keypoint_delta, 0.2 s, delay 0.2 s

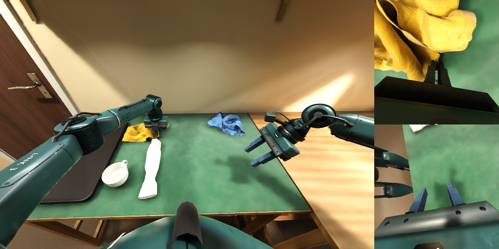R 226 373 274, -57 82 0, 0 1 100, 50. L -157 501 506, -3 100 1, 100 3 -1, 8. Base. Head 0 40. Camera 1314, 0 64 77, 100 0 0

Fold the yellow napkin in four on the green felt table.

R500500500500500500500500500 L498503501493500499508500499 B500500500
